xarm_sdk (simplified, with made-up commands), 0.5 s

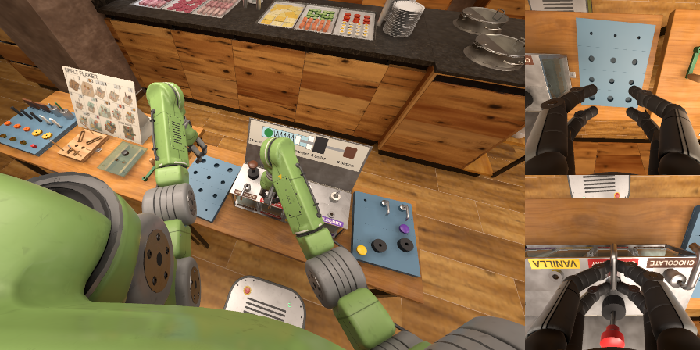R 431 77 175, 1 0 -100, 3 100 0, 0, tips 18 -5 147, 18 7 147, -18 13 146, -18 -10 146. L 487 416 230, 0 0 -100, 4 100 0, 44, tips 18 30 146, 18 -30 147, -18 -30 147, -18 30 147. Base. Camera 102 22 829, 52 15 -84, 28 -96 0
right.set_servo_cartesian([431.1, 77.0, 175.2, 180.0, 0.5, 178.5])
right.set_gripper_position(0)
right.move_thumb(18.3, -4.6, 146.9)
right.move_index(18.4, 6.7, 146.7)
right.move_middle(-18.4, 12.7, 145.8)
right.move_ring(-18.4, -10.1, 145.7)
left.set_servo_cartesian([486.7, 415.5, 229.8, 180.0, 0.1, 177.7])
left.set_gripper_position(296)
left.move_thumb(18.1, 30.2, 146.4)
left.move_index(18.4, -29.7, 146.7)
left.move_middle(-18.4, -30.0, 146.7)
left.move_ring(-18.4, 29.7, 146.5)
base.move(0.0, 0.0, 0.0)

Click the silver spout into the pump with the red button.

right.set_servo_cartesian([431.4, 74.8, 209.3, 180.1, 0.2, 181.7])
right.set_gripper_position(245)
right.move_thumb(18.3, -31.1, 144.6)
right.move_index(18.4, 28.8, 144.9)
right.move_middle(-18.4, 31.5, 146.3)
right.move_ring(-18.4, -28.8, 146.2)
left.set_servo_cartesian([486.6, 415.6, 229.5, 180.0, 0.1, 177.7])
left.move_thumb(18.1, 30.3, 146.3)
left.move_index(18.4, -29.8, 146.7)
left.move_middle(-18.4, -30.1, 146.7)
left.move_ring(-18.4, 29.8, 146.5)
base.move(0.1, 0.0, 0.0)
